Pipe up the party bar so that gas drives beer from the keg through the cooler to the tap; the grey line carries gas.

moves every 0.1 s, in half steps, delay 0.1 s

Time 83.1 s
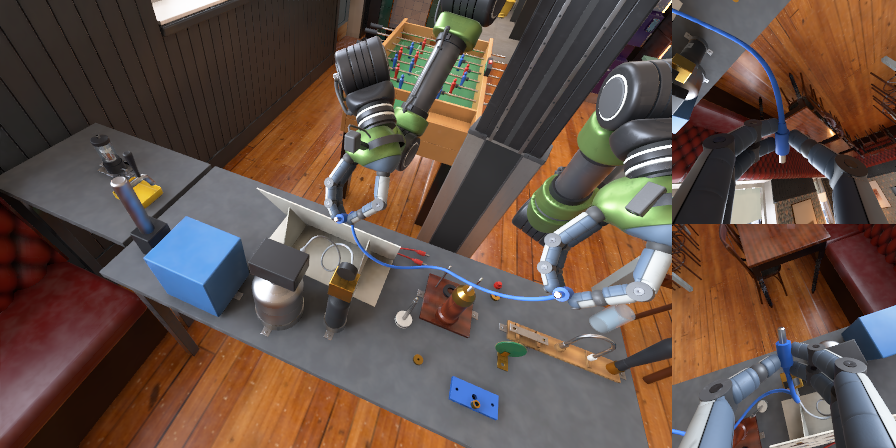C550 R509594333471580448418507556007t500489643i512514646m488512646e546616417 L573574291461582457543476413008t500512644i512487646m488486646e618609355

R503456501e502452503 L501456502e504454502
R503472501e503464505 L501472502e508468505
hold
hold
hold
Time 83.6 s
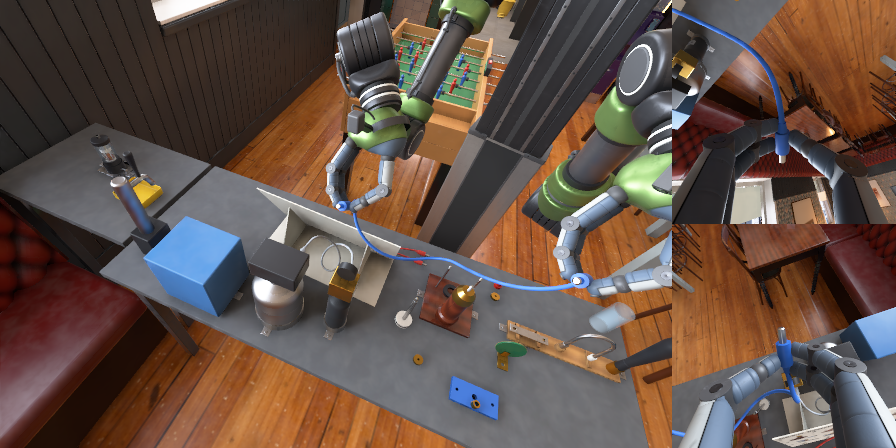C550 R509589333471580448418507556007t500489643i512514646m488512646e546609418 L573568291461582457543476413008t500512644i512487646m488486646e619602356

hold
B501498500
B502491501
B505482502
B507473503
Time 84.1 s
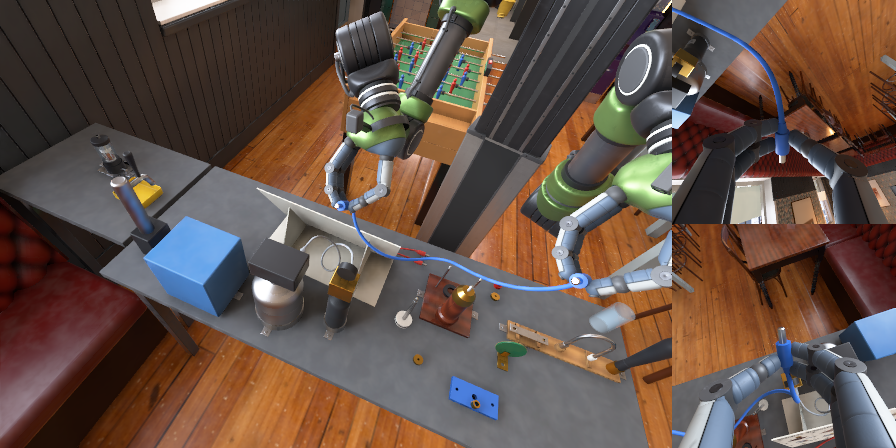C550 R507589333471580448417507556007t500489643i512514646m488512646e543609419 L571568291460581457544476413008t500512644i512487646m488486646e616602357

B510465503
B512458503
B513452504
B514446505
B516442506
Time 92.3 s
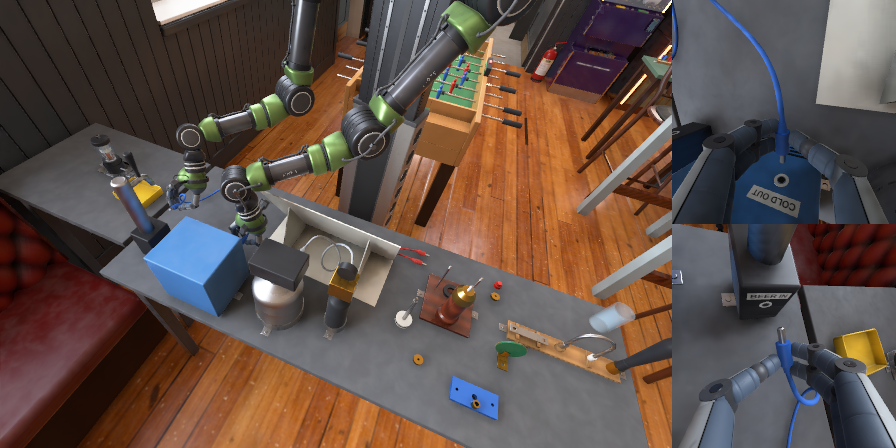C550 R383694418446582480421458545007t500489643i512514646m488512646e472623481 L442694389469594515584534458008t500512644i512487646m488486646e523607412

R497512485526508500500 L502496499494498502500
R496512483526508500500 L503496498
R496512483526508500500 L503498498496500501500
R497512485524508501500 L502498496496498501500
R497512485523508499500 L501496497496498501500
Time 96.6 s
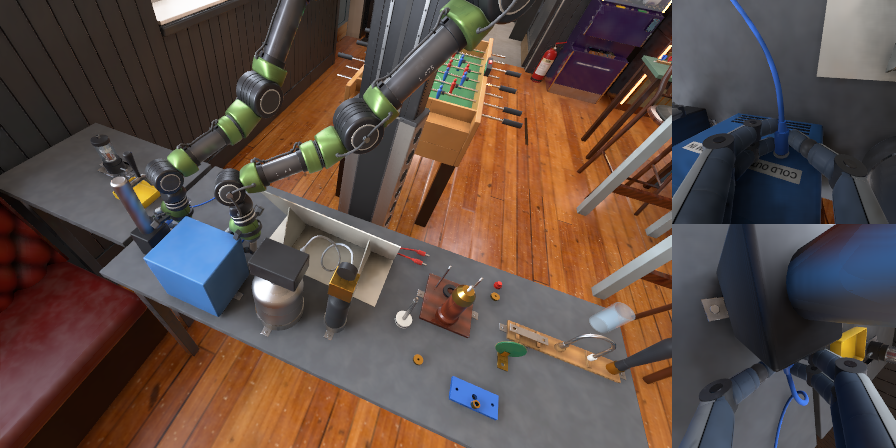C550 R378701404447582521425443534007t500489643i512515646m488513646e450612454 L439694380468594507584532457008t500511644i512486646m488485646e517601408

R491496475t500522488i500477490m500478490
hold
hold
R495498484 L496498483
R498496494 L499498496
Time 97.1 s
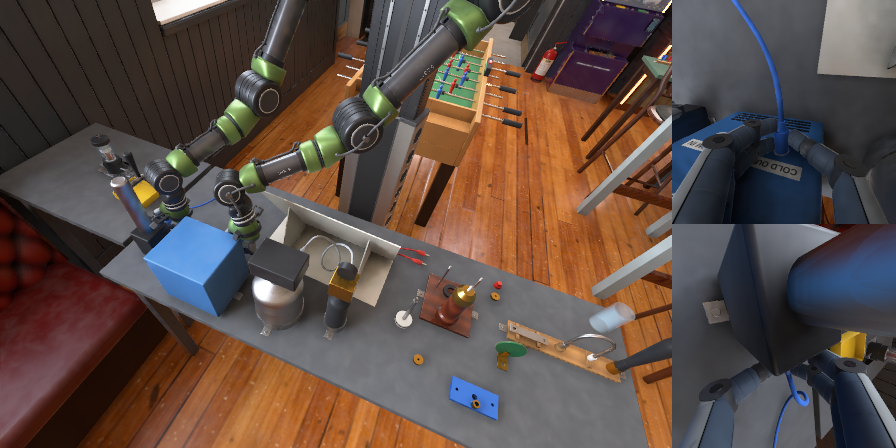C550 R378701404447582521425443534007t500489643i512515646m488513646e450612454 L439694380468594506584532457008t500511644i512486646m488485646e517602408

R501498502 L503498501
R503496505 L506498506
R503496505 L506498506
hold
hold
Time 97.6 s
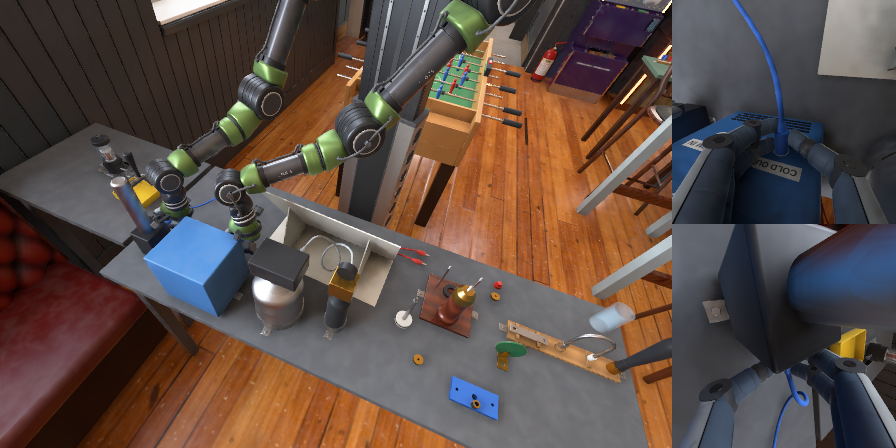C550 R378700404446582520425443534007t500489643i512515647m488512646e452614457 L439694380467594506585532458008t500511644i512486646m488485646e520604410

Rt500521489i500478490m500479490
hold
hold
hold
Rt500518491i500481492m500482492 Lt500484492i500514494m500515494
R503498505501500502500t500507497i500491496m500493496 Lt500494496i500506497m500507497
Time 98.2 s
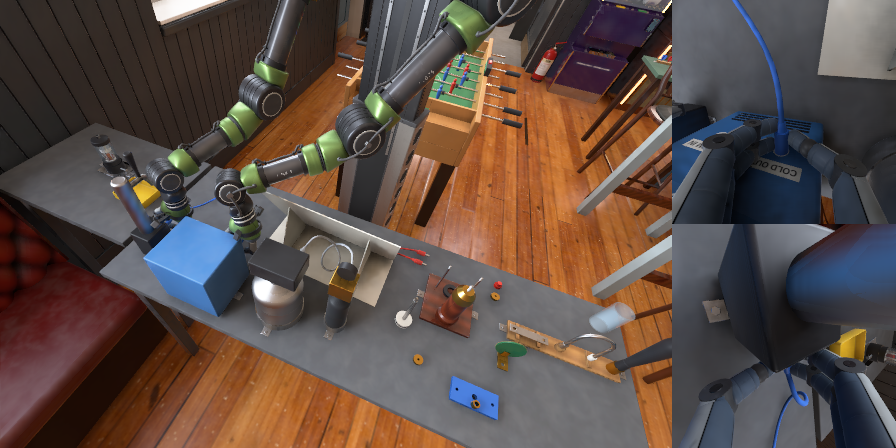C550 R378700404446582519425443534008t500489643i512515647m488512646e452614458 L439694380467594506585532458009t500512644i512486646m488485646e520604410

Rt500494501i500502499m500504499 Lt500506501i500496500m500497500
Rt500490503i500506500m500509501 L506498506t500510502i500493501m500494501
Rt500489503i500507500m500510501 Lt500511502i500492501m500494501
Rm500507501 Lt500507501
Rt500497500i500502500m500502500 Lt500502500i500498500m500498500
hold
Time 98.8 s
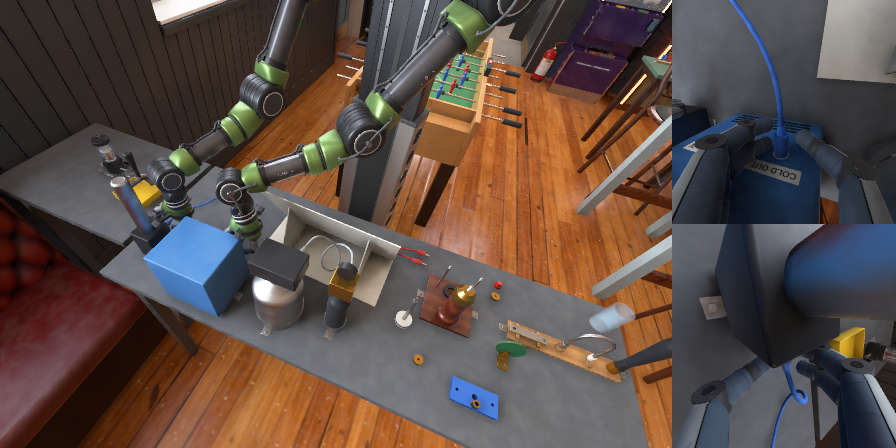C550 R378700405446582520426442534027t500477646i512521646m488522647e452614458 L440694381468594506585532458027t500523646i512479647m488479647e520604410

R511486498499498498500t500501500 L506486501503500501500
R527464497496494498500 L512466504507502503500
R548442497491484494500 L515446509518506505500
R565426498486470490500 L513436513534512509500
R573418498482454488500 L505438516549512513500
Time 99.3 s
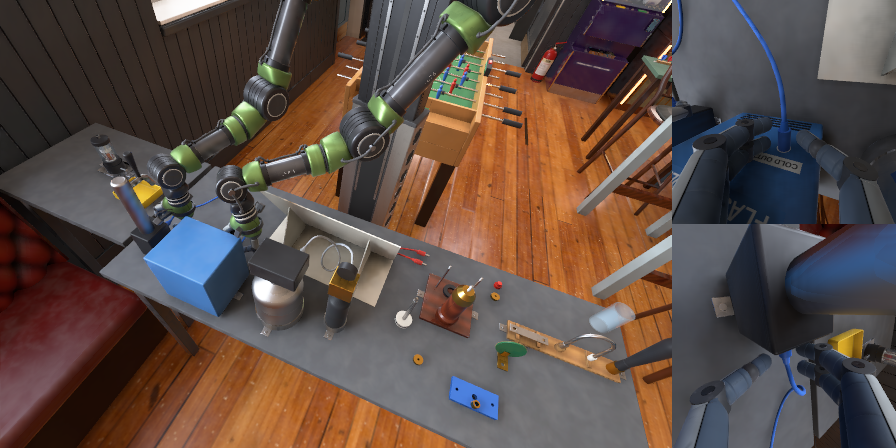C550 R383694404447584514422445531027t500478646i512521646m488521646e459618464 L441688382466593513583536458026t500522646i512479647m488479647e525608410

R571420495480442487500 L497446517556512516500
R562428493479434490500 L488452515557504518500
R552436492481432496500 L485456514551496517500
R543440493485430503500 L489456512541484512500
R535442491490428511500 L492454510529472505500
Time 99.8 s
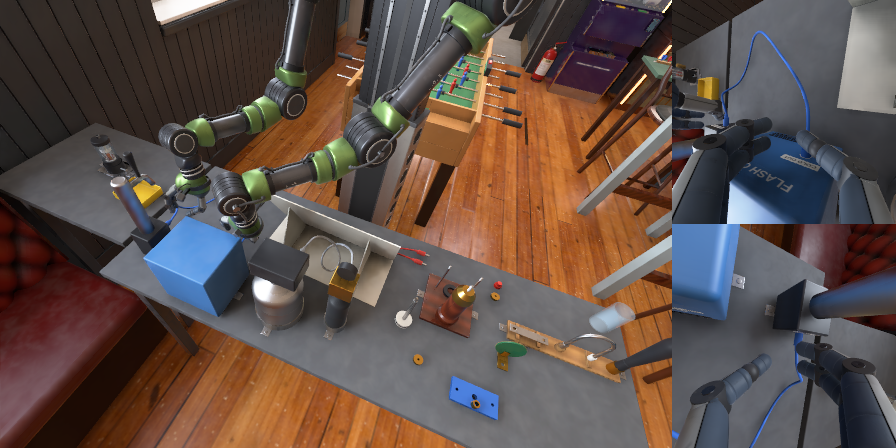C550 R396679402454587479411453500026t500478646i512521646m488521646e469622475 L439676386457576548576559474026t500522646i512479647m488479647e525606402

R528442491496430519500 L500452507521458499500
R518444491502432525500 L507452500513446494500
R512448490507436529500 L513454494506436491500
R506452487512438533500 L517458489503432491500
R503454486515442533500 L520462482505428492500
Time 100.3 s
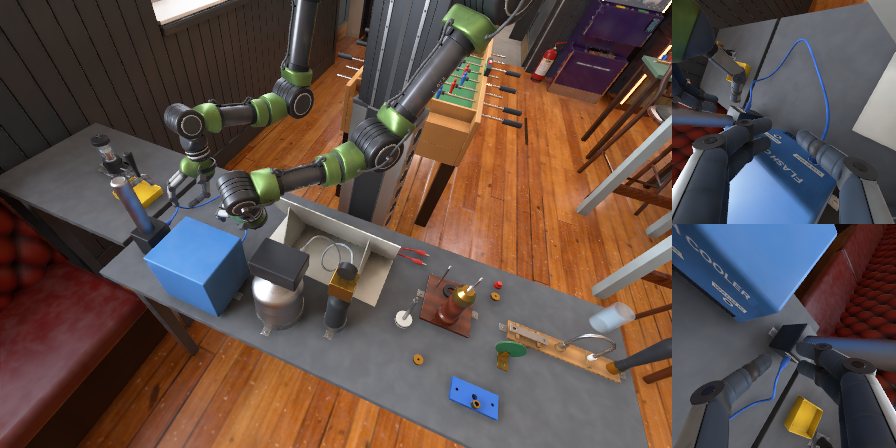C550 R401667399459580456431441458026t500478646i512521646m488521646e472623478 L439666386442572538580559510026t500522646i512479647m488479647e534611405

R500454486516446535500 L524464477506428494500
R498452487518448536500 L527464473508426495500
R498452489520450535500 L531462468509428496500
R500450488522452534500 L537460462513428498500
R500450488524452532500 L541458457516428499500
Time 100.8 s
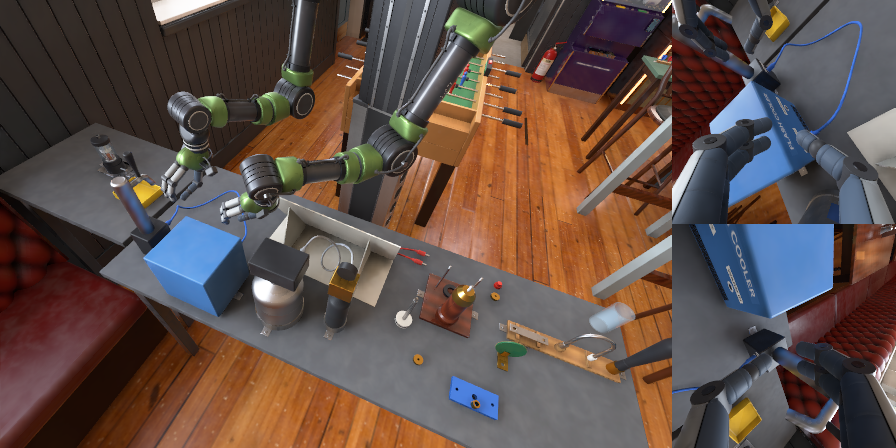C550 R400657396458575449471436429026t500478646i512521646m488521646e473623476 L443658379433574507565554554026t500522646i512479647m488479647e545617410

R498450487526452533500 L543454453521428499500
R497448488528454532500 L544450450523430499500
R498448489527456530500 L547448448524432501500
R500448488527456527500 L549446447524434501500
R501450490526458526500 L547446448523436502500
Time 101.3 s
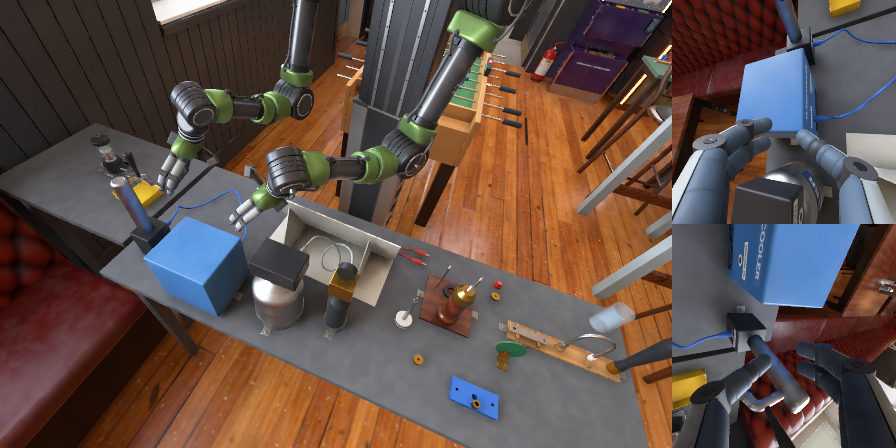C550 R399646393459575449513449415026t500478646i512521646m488521646e472622473 L453648368436575483527542587026t500522646i512479647m488479647e552620411

R501452490526462521500 L544446450520442501500
R500458493523466521500 L542450454520448501500
R500462493521470517500 L538454459517454501500
R500466493517474515500 L532460465516458502500
R499470496515478512500 L528466470511464502500
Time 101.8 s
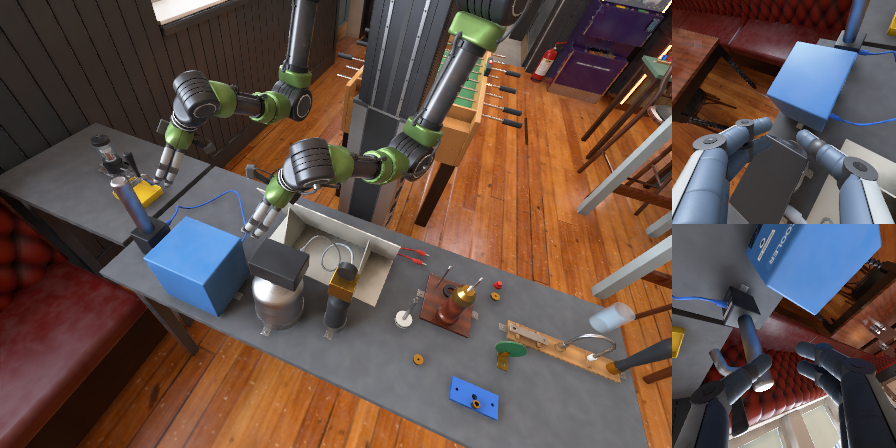C550 R399637391461578452543469415026t500478646i512521646m488521646e471622470 L462637357446579471488527595026t500522646i512479647m488479647e555620410

R501476497513482508500 L522472476508472502500
R501480497510484508500 L520476480507478500500
R502486499506490506500 L515482486506484501500
hold
R503496501501498502500
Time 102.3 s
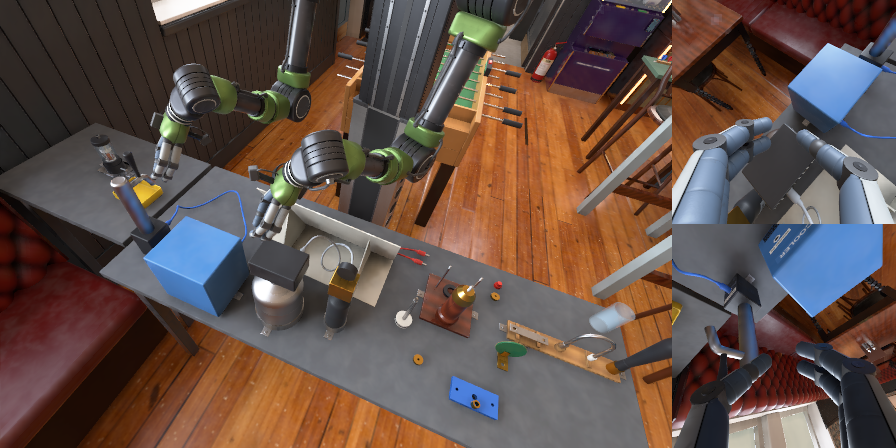C550 R399632390461580454555479419026t500478646i512521646m488521646e470621469 L466632352451580466470521593026t500522646i512479647m488479647e555620409

hold
hold
hold
B500500502
B498500509
B496499519
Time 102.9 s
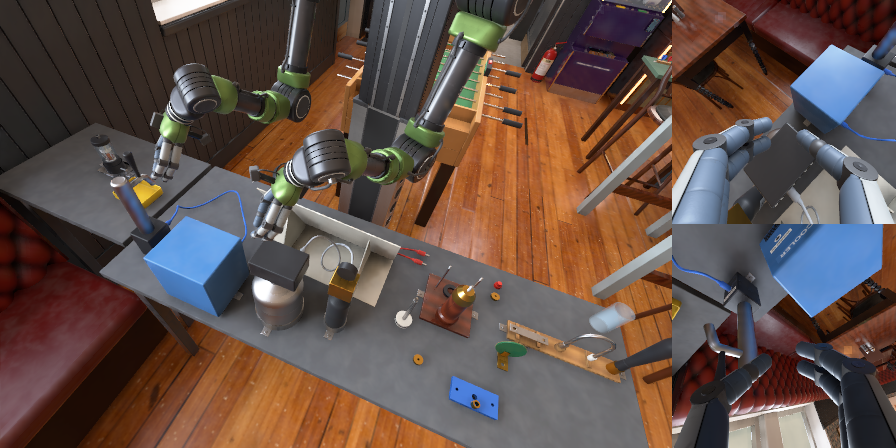C550 R400632389462580453556480420026t500478646i512521646m488521646e471621468 L467632351451580465468521593026t500522646i512479647m488479647e556620410

B494498529
B493498538
R502498503 B491498546
B490497554
B488497561
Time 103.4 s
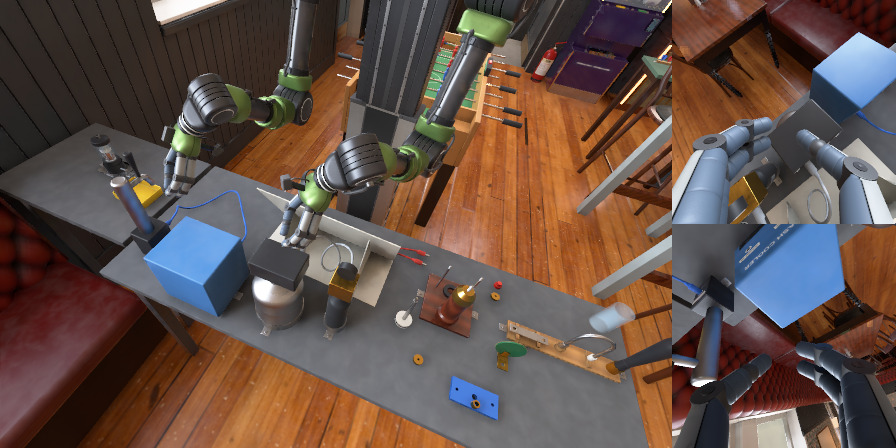C550 R416632373469580448568480429026t500478646i512521646m488521646e474621462 L488632346457580458455521587026t500522646i512479647m488479647e567620417

B487497568
L502498503 B486496573
B486495577
B485496579
B485496580
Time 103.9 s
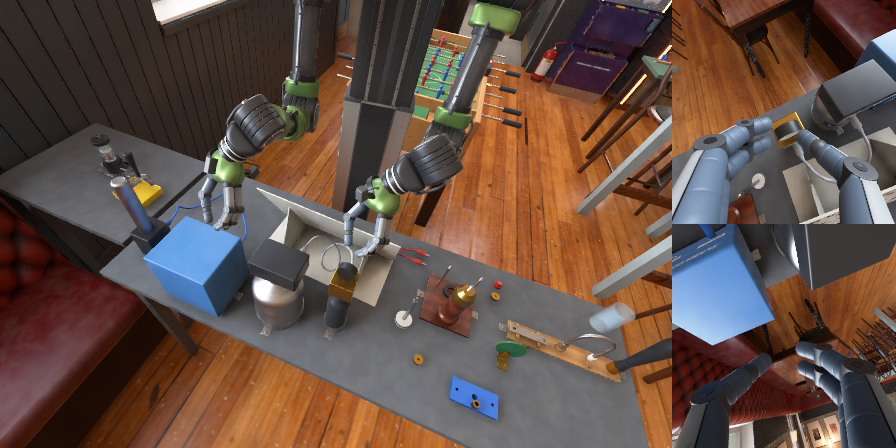C550 R450632351485580442584480450026t500478646i512521646m488521646e481621452 L527632345470580448433521571026t500522646i512479647m488479647e583620435

B485495581
B485495580
B485496577
B486496574
B487496570
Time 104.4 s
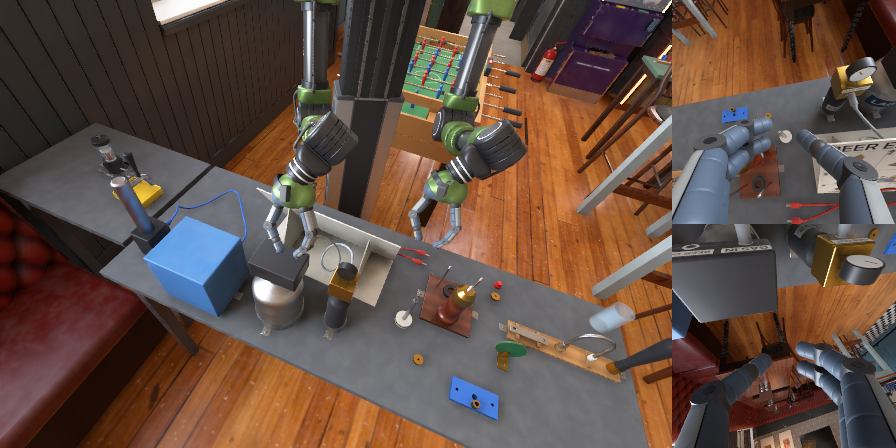C550 R492632338502580440595480477026t500478646i512521646m488521646e492621444 L568632355487580442415521548026t500522646i512479647m488479647e595620458

B488497564
B489498556
B490498549
B492498541
B494498532
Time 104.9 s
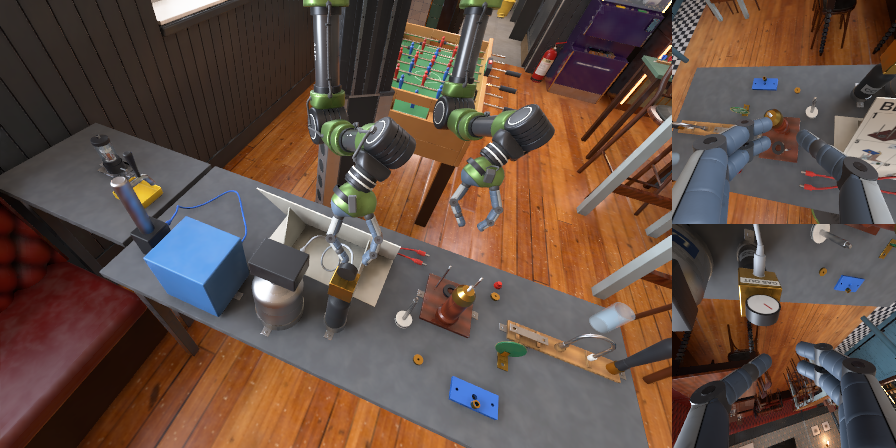C550 R522632337515580441598480497026t500478646i512521646m488521646e501621441 L593632369499580440407521530026t500522646i512479647m488479647e599620475

B496499522
B498499512
hold
hold
hold
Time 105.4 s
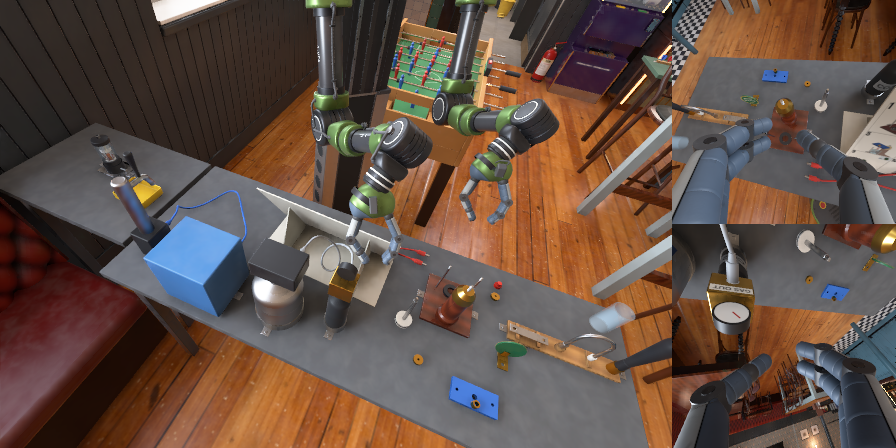C550 R529632337517580442598480501026t500478646i512521646m488521646e503621440 L598632372502580440406521526026t500522646i512479647m488479647e599620479

hold
hold
R523502516499490506500 L503506505499496503500
R549508528499480513500 L508514505499492506500
R576514543499468517500 L513524506501486509500
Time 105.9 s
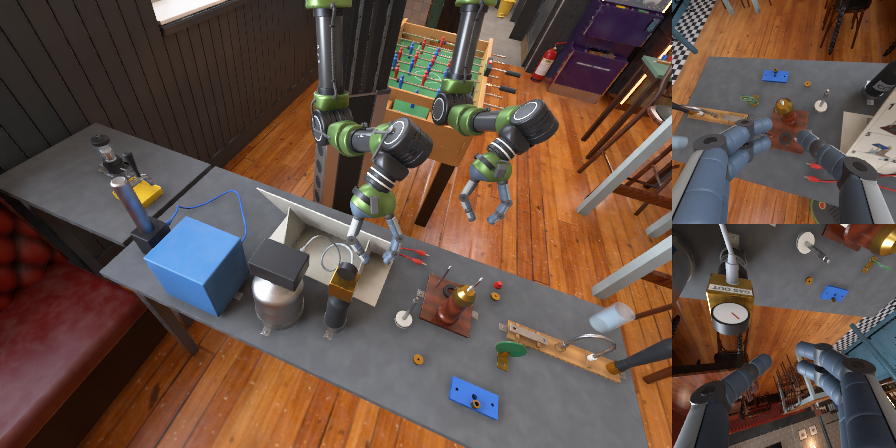C550 R532633339518580443598482506026t500478646i512521646m488521646e503622442 L598633373502580440405520524026t500522646i512479647m488479647e599620480

R591520555500460522500 L516530506500482512500
R599528564501456523500 L517536508502480513500
R602534569502452525500 L518542510501478516500
R600542573502452525500 L521546510500476519500
R598548577504452524500 L523548509500472519500
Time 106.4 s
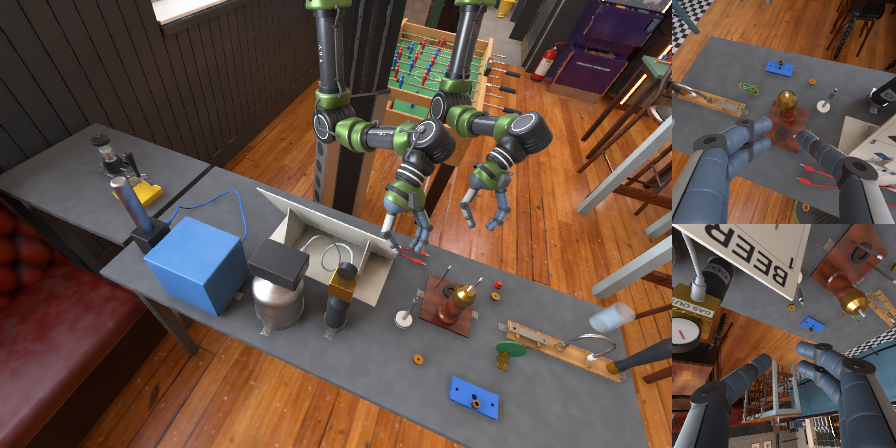C550 R553639352521584450593500538026t500478646i512521646m488521646e504622448 L602641374502581441401509509026t500522646i512479647m488479647e599622485

R590558580506454524500 L524552511501470521500
R581564581510456522500 L525554510501470521500
R572574582513460523500 L527558511501468521500
R566580583514462522500 L525558510500468522500
R559584583519462521500 L527560511500468522500
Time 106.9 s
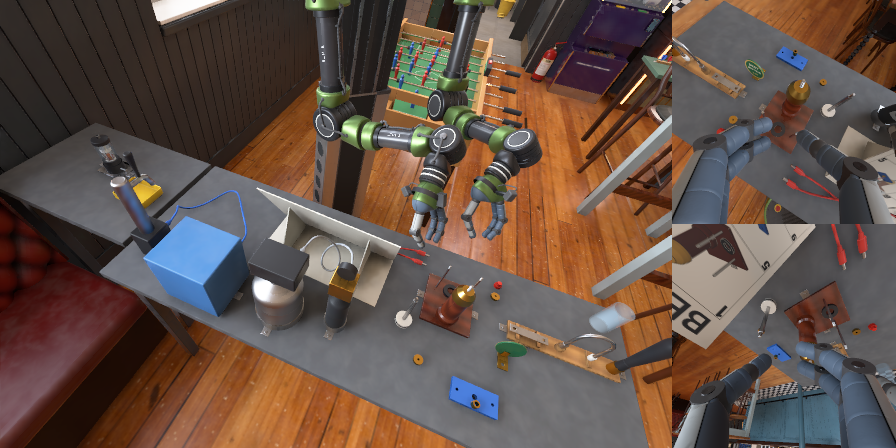C550 R571654370519591462575511565026t500478646i512521646m488521646e505623452 L608654376503582443401493486026t500522646i512479647m488479647e598623492

R553586585521464522500 L525560512500468522500
R547590584523466521500 L527560511501466521500
R546592582523468521500 L525560512503466522500
R541594578524468518500 L525558510501466523500
R536592574524470518500 L524560511500466522500
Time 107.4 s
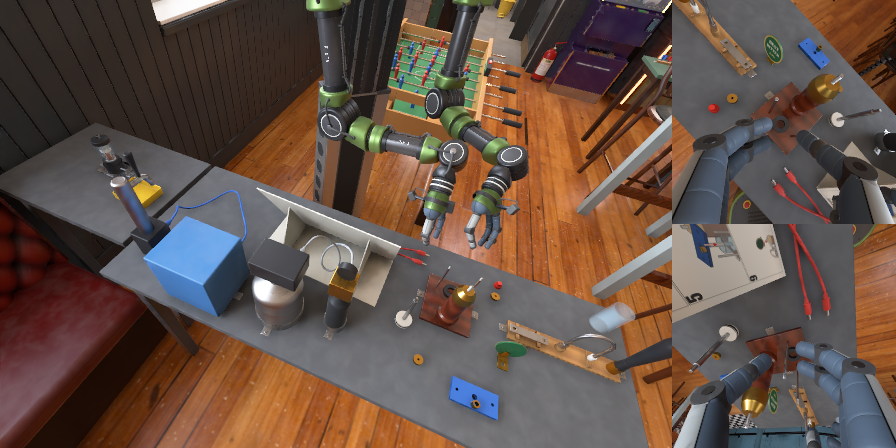C550 R582674388510598482554510584026t500478646i512521646m488521646e509622452 L614667378502583444410477462026t500522646i512479647m488479647e597623496

R531588566523474516500 L524558511501468521500
R525584557520478513500 L521554510501470521500
R521576546517484511500 L521550510500472519500
R512572537514488507500 L518548510499474517500
R510562527510490505500 L517544508500476514500
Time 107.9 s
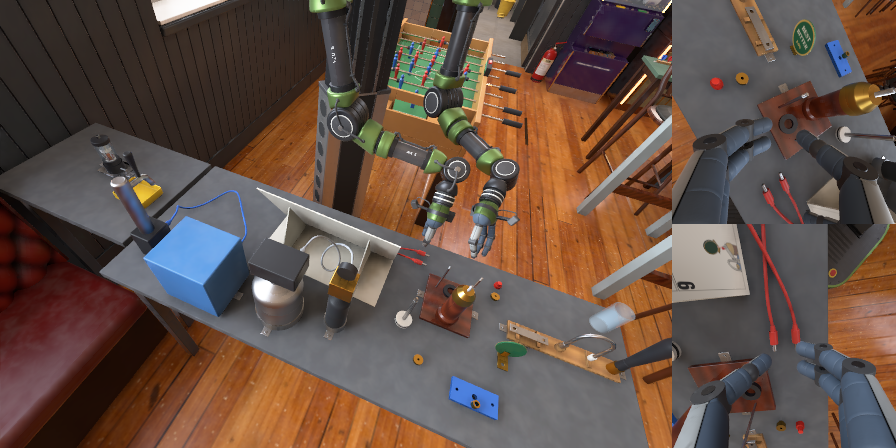C550 R588693400502600497539502592026t500478646i512521646m488521646e515621451 L619679380502584445426465443026t500522646i512479647m488479647e597624498

R505554518 L514538507502478513500
R502542511503496501500 L512532507500480512500
R500532507503498501500 L509524506501484509500
R498520504 L505516504
hold
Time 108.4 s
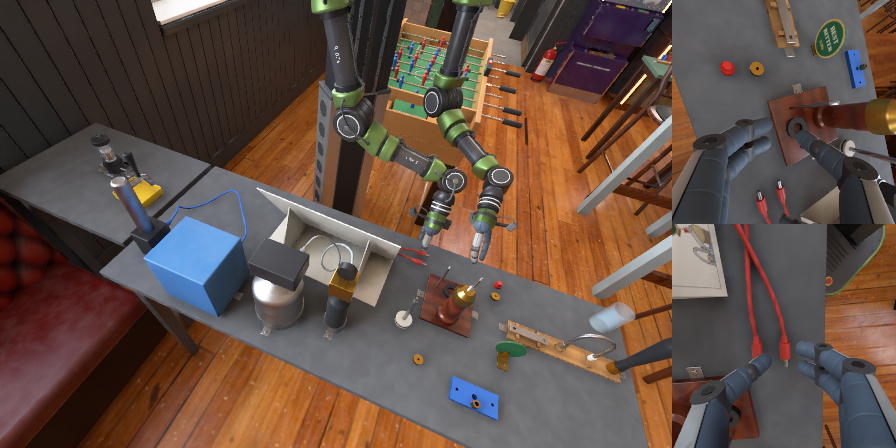C550 R588702403500600501536499593026t500478646i512521646m488521646e518620450 L622686381502584446437459434026t500522646i512479647m488479647e597624499

hold
R498498501 L498498501500500500500
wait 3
L497498499
R497500499
hold
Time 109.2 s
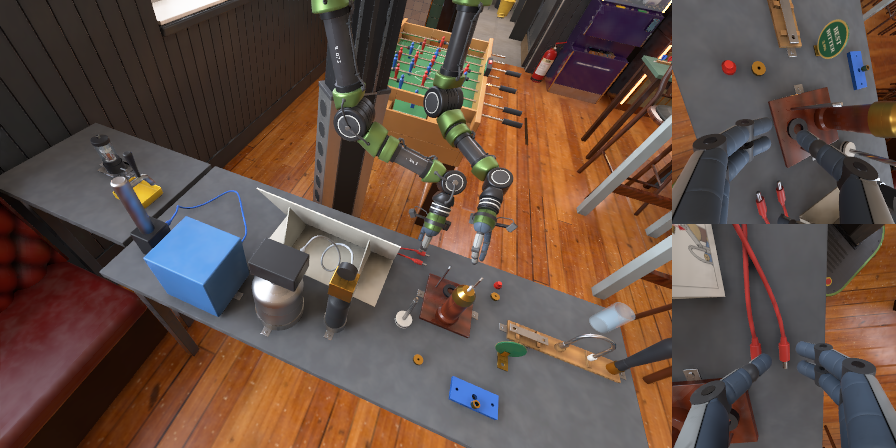C550 R588702403500600501536499593026t500478646i512521646m488521646e519620450 L622686381502584446438459433026t500522646i512479647m488479647e597624498

L496498501
hold
hold
R498498501
R499502503499502498500
R502508506498504497500
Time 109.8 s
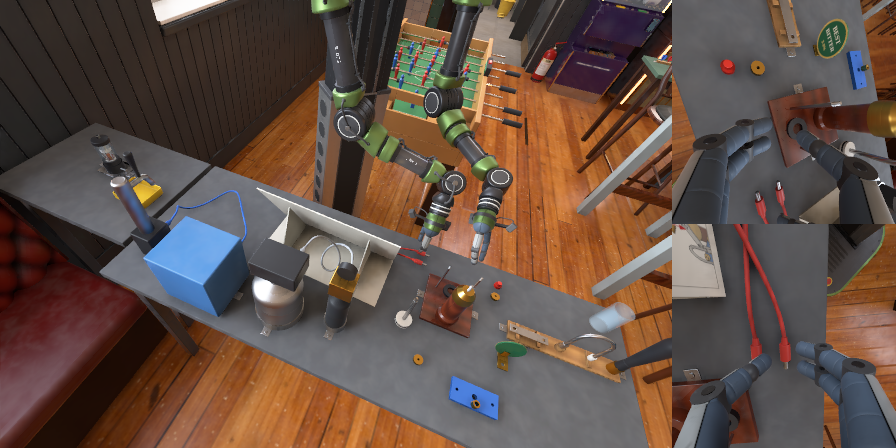C550 R588703403500600501536499593026t500478646i512521646m488521646e519620450 L622686380502584447438459433026t500522646i512479647m488479647e597624498

R503518508498506497500
R503528508498506497500
R501532504
R499530503
R499526503
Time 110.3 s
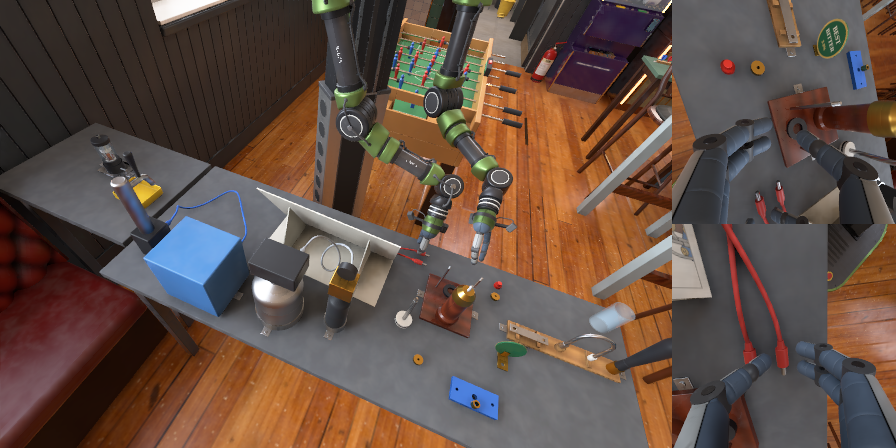C550 R589708404502600500540500592026t500478646i512521646m488521646e521619450 L622686380502584447438459433026t500522646i512479647m488479647e597624498

R497524502
R497520502
R498514501
R501508502
R501504504
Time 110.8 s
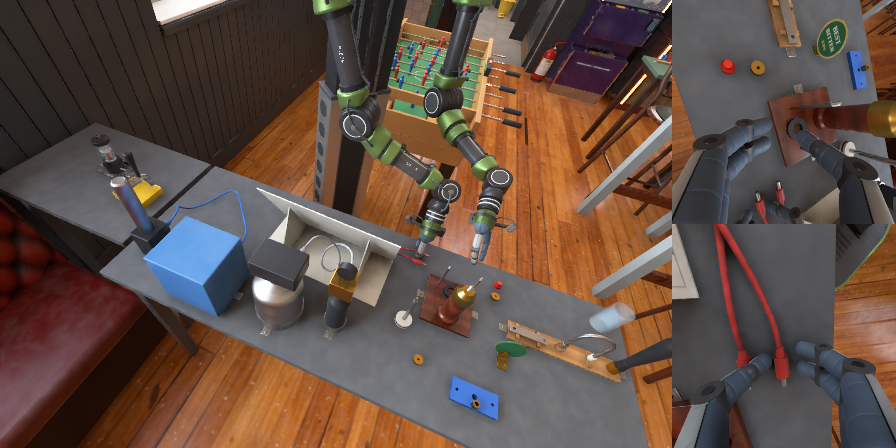C550 R589713404502600500539500592026t500478646i512521646m488521646e523618449 L622686380502584446438459433026t500522646i512479647m488479647e597624498

hold
R499500506
R499502506
R499502506
hold
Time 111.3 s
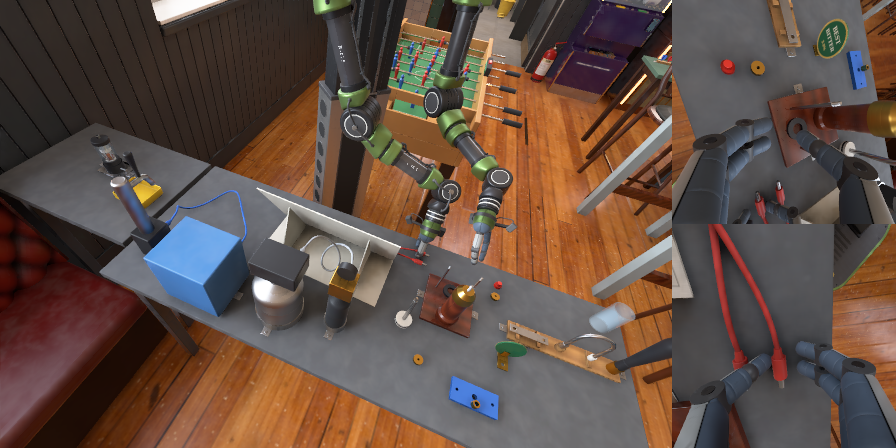C550 R589713405502600499539500592027t500477646i512521646m488521646e523618449 L621686380502584446438459433026t500522646i512479647m488479647e597624498

hold
hold
Rt500506499i500495500m500495500
Rt500506500
hold
Rt500505500i500495500m500495500
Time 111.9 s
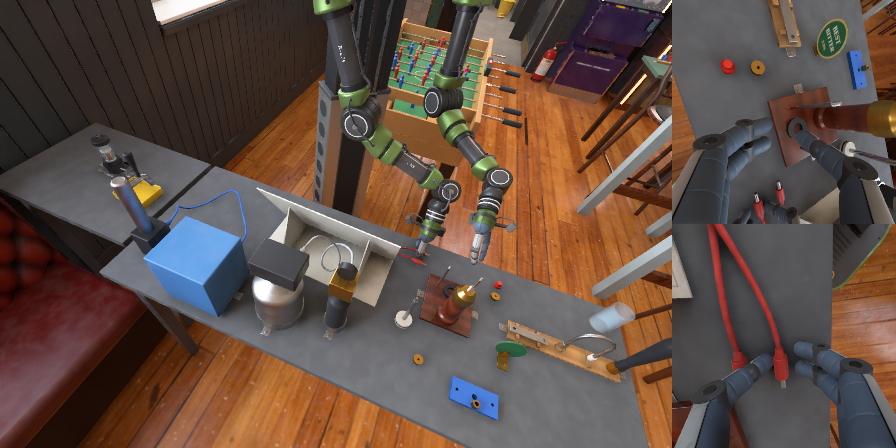C550 R590713405502600499539500592019t500481646i512518646m488517646e523618449 L622686380502584447438459433026t500522646i512479647m488479647e597624498

Rt500505500i500495500m500495500
Rt500508497i500495498m500494498
Rt500522489i500485493m500484493
Rt500525487i500483492m500481491
R498500501t500522488
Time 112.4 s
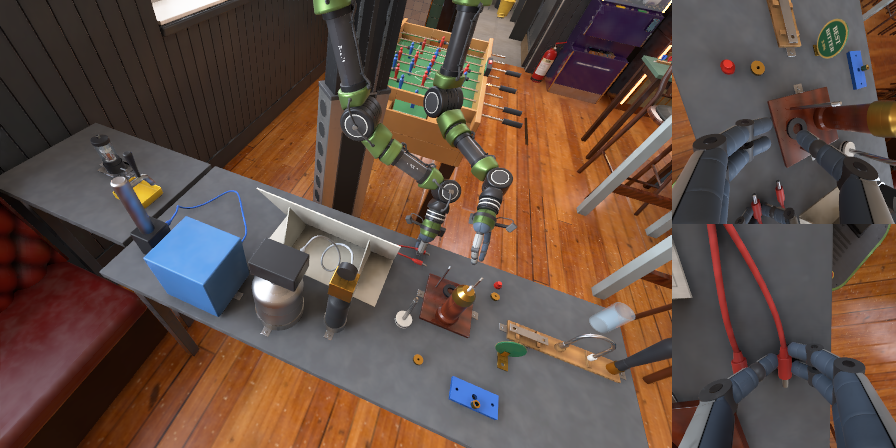C550 R589713405502600499539500592008t500487644i512512645m488514646e523618449 L622686380502584447438459433026t500522646i512479647m488479647e597624498

Rt500523488i500483492m500480491
hold
Ri500482492
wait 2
R496486501498500494500 L490504507505498504500
R491470501495500489500 L481510515513498506500
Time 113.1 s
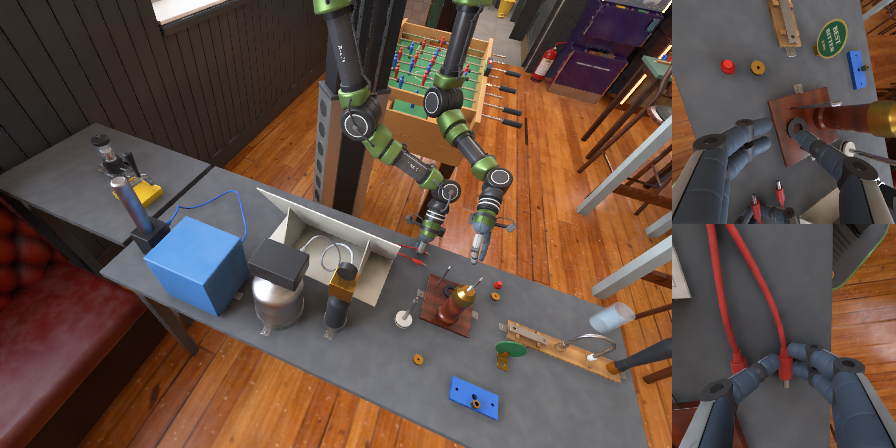C550 R589713405503600499539499592008t500488644i512512645m488514646e522619449 L621687381502585447438459433026t500522646i512479647m488479647e597624498

R486450500491500479500 L469516522520496509500
R481434500488502474500 L460518526525496510500
R475418502486502468500 L452520529529496512500
R470406505484500465500 L449520528534494511500
R463400510484500460500 L447518525536494512500
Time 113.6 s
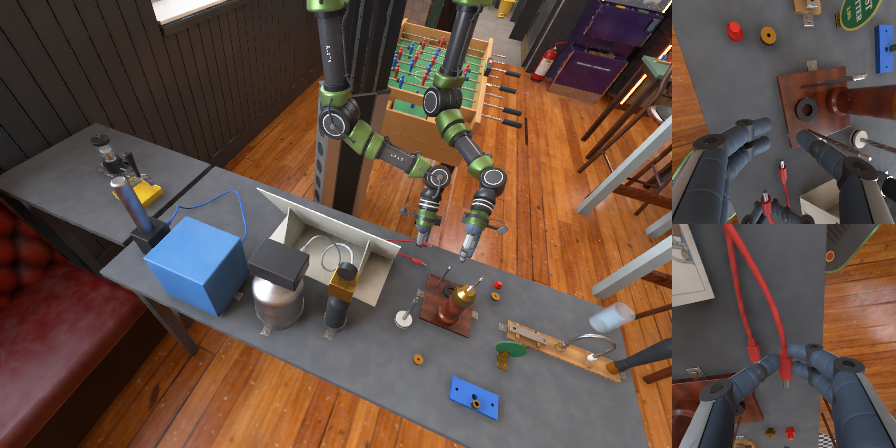C550 R586698405522597491540499592008t500488644i512512645m488514646e503623457 L613691386496593464443468424026t500522646i512479647m488479647e596624499

R457398514483500459500 L445514522535494510500
R448402519482500457500 L438512519534494509500
R443406525481500460500 L432510516531492504500
R439412530482500462500 L424510516528492499500
R439418530483500463500 L420512516523490495500
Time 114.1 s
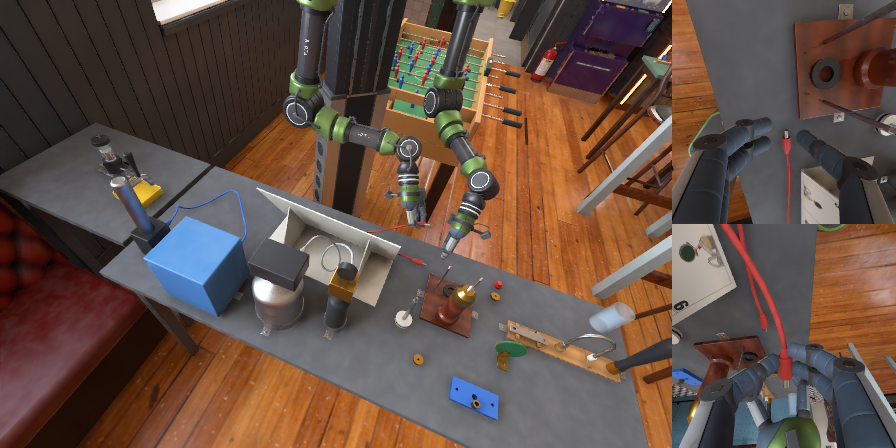C550 R576677408549584479540500592008t500488644i512512645m488514646e475622467 L599694391493599488449486415026t500522646i512479647m488479647e596623495

R442428528484500465500 L422516515519492492500
R445438526486500468500 L429518515513492491500
R452446522489500472500 L443522511511494491500
R458452520489500476500 L458524508507496493500
R463458517491500479500 L473524506
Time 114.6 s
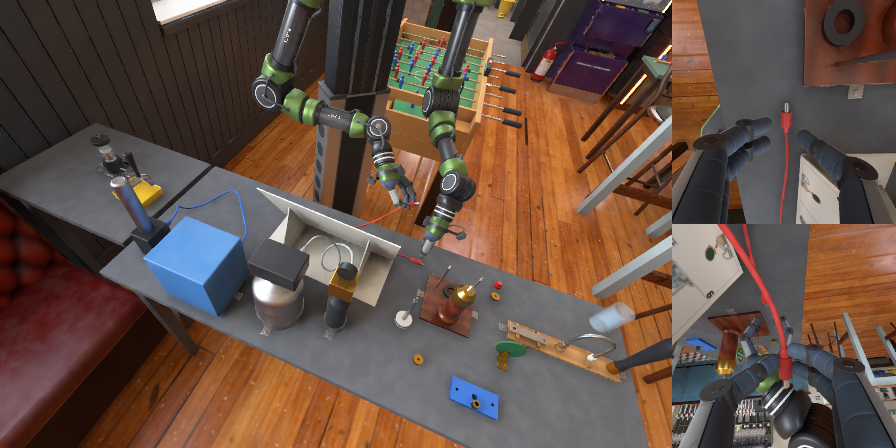C550 R565663413567568471540499592008t500488644i512512645m488514646e454614474 L585699394500600499453499412026t500522646i512479647m488479647e594623494

R469464515492500484500 L483522506502498499500
R476472511494500487500 L491520504502498499500
R482478509495500489500 L495516503
hold
L499504503
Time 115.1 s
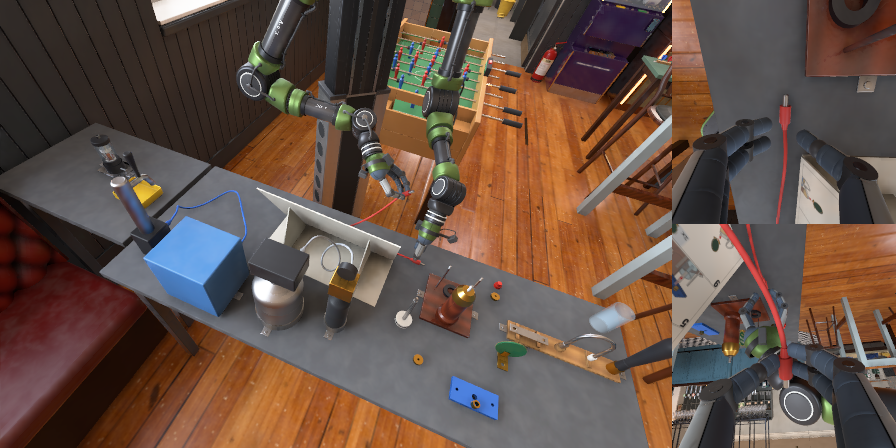C550 R560657415573560469540499592008t500488644i512512645m488514646e445609477 L583703394501600500454501411026t500522646i512479647m488479647e593623492

R499498503
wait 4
R502500503 L502500503
hold
hold
R499500503
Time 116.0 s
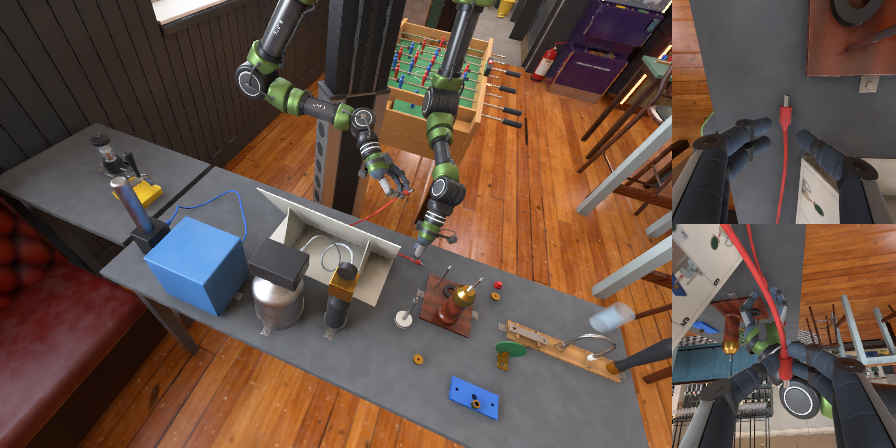C550 R560657415574560469540499592008t500488644i512512645m488514646e445609476 L583703394501600500454501411026t500522646i512479647m488479647e593623492

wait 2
L501504502500496500500
L502510499500494500500
L502520499500490500500
L502528499500492500500
L500532500500494500500
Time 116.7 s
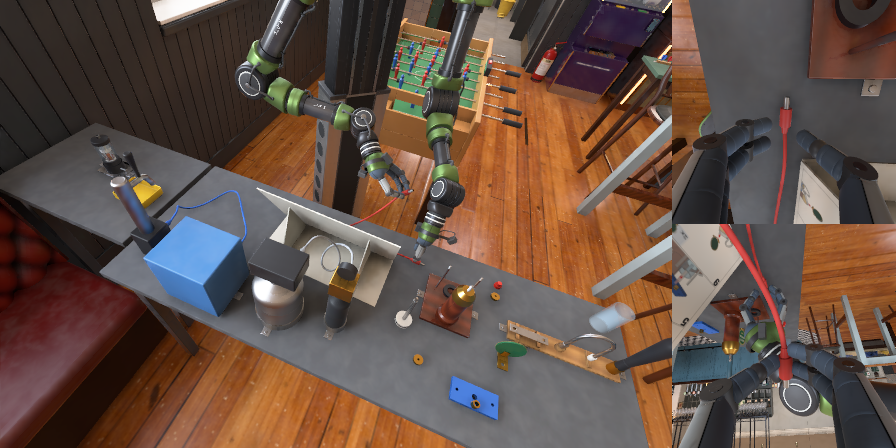C550 R560657415574560469540499592008t500488644i512512645m488514646e445609476 L583706394501600501457501410026t500522646i512479647m488479647e593623491

L500532500
L499528503
L499524503
L499518503
L501514502
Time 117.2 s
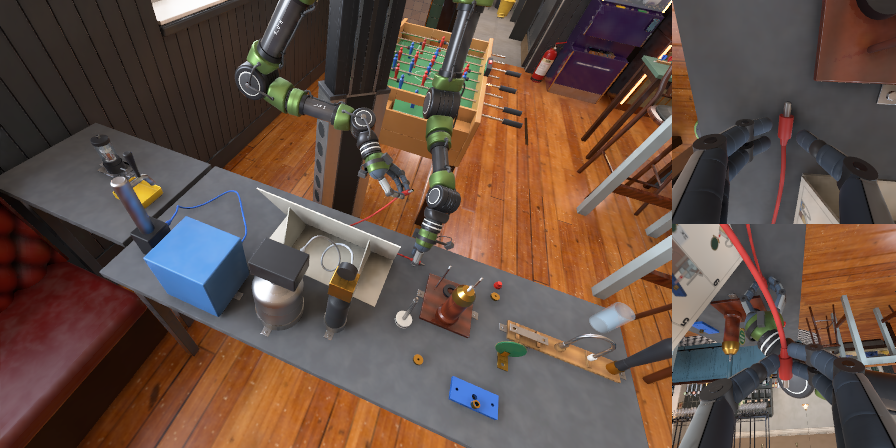C550 R560657415574560469540499592008t500488644i512512645m488514646e445609476 L583712394501600501459501409026t500522646i512479647m488479647e593622489

hold
hold
Lm500501500
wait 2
Lt500496500i500505500m500505500
hold
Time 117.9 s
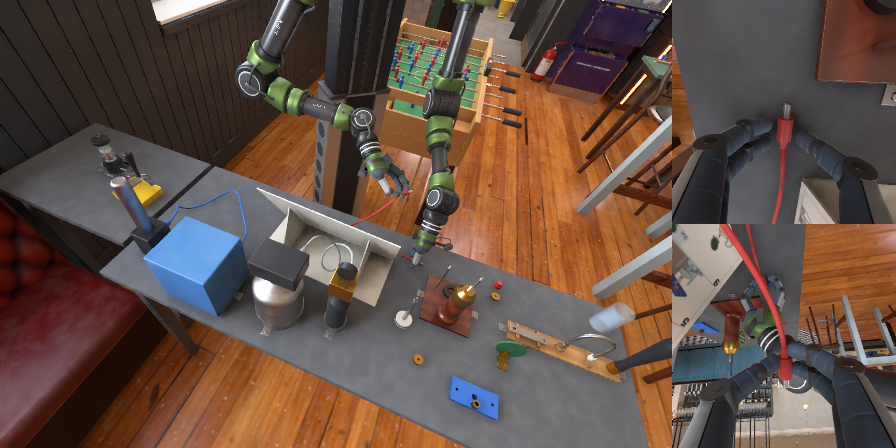C550 R560657416574560469540499592008t500488644i512512645m488514646e445609476 L583713393501600500459501409025t500521645i512479647m488479647e593622488

L501506504t500496500i500505500m500505500
L501506504t500496500i500505500m500505500
Lt500496500i500505500m500505500
Lt500496500
Lt500494498i500505498m500505498
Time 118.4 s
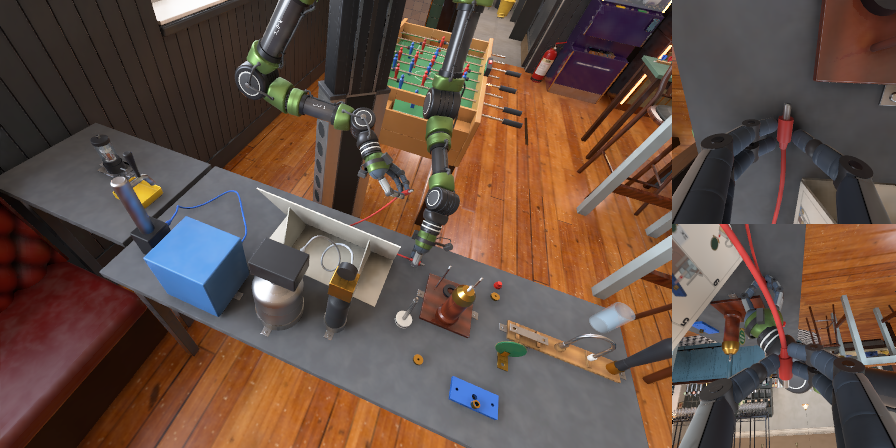C550 R560657416574560469540499592008t500488644i512512645m488514646e445609476 L583713393501600500459500409014t500517645i512486647m488486647e593622488

Lt500482491i500515493m500513494
Lt500472484i500523488m500521489
L501504504500500500500i500522489
Lt500473485i500523489m500521490
Lt500472483i500524488m500522489
Lt500471483i500525488m500523489
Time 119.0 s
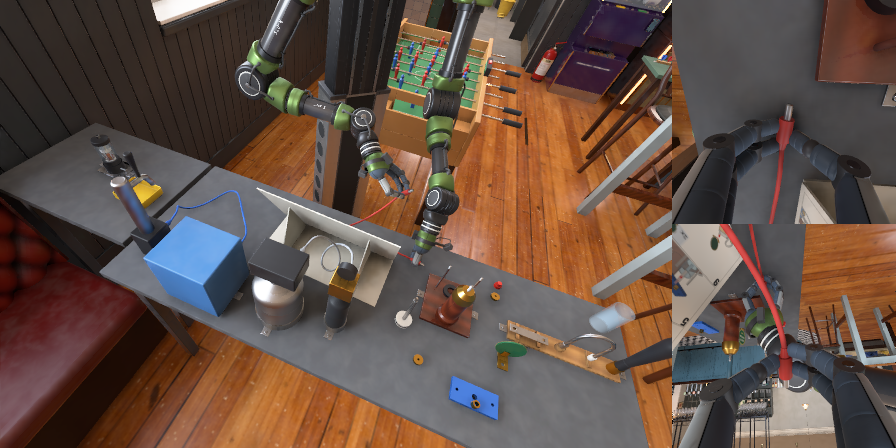C550 R560657416574560469540499592008t500488644i512512645m488514646e445609476 L583714393501600500459500409007t500513643i512488645m488489645e593622488

hold
hold
R498492494502502503500 L501486504
R496486486504506507500 L502466503498500501500
R492476477508512512500 L504440502493502500500
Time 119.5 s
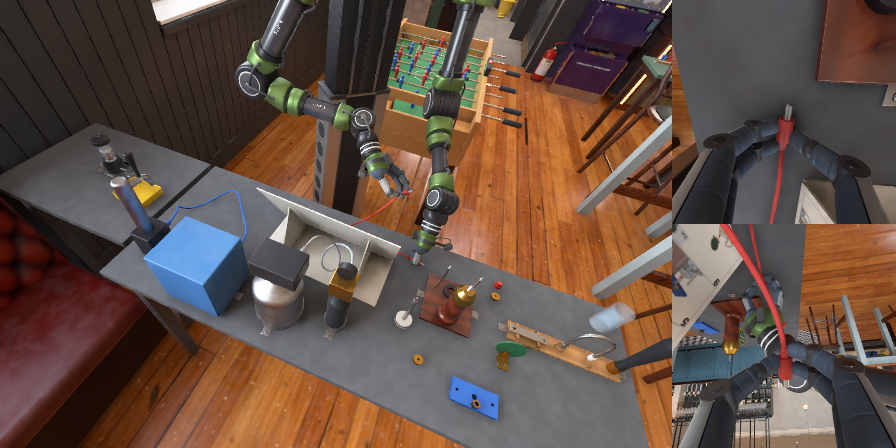C550 R559657415573561469540499592008t500488644i512512645m488514646e446610477 L583713394501600500459501409007t500513643i512488646m488489645e593623490

R489470472510516515500 L507424503488506500500t500473484i500524488m500522489
R487460461511520521500 L512406507476510499500
R484454453513524523500 L518394510464516500500
R481448448513526523500 L528390513453522497500
R478448445513528520500 L534390511446526494500
